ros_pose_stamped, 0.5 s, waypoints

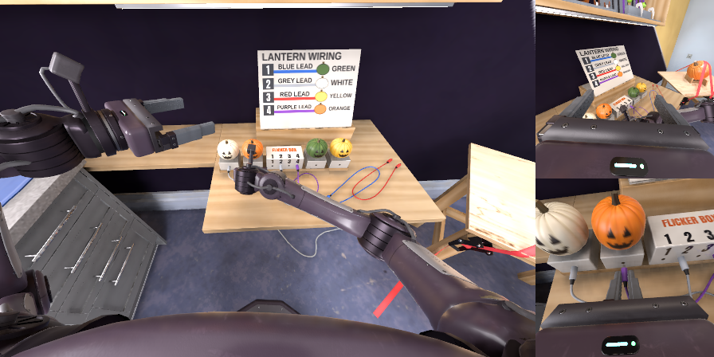R 606 81 50, 76 4 -65, 5 -100 0, 11. L 452 170 378, 71 -67 -19, -69 -72 -3, 110. Base. Camera 132 5 567, 65 2 -76, 4 -100 0
right_pose: {position: {x: 0.6062, y: 0.0809, z: 0.0500}, orientation: {x: -0.907, y: -0.024, z: -0.419, w: 0.009}}
right_gripper: {position: 0.0105}
left_pose: {position: {x: 0.4518, y: 0.1696, z: 0.3776}, orientation: {x: 0.713, y: -0.296, z: 0.595, w: 0.226}}
left_gripper: {position: 0.1100}
base: {forward: 0.0000, left: 0.0000, turn_left: 0.000}

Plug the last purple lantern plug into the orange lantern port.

right_pose: {position: {x: 0.6229, y: 0.0825, z: 0.0509}, orientation: {x: -0.907, y: -0.025, z: -0.420, w: 0.009}}
right_gripper: {position: 0.0000}
left_pose: {position: {x: 0.4515, y: 0.1698, z: 0.3777}, orientation: {x: 0.713, y: -0.296, z: 0.595, w: 0.225}}
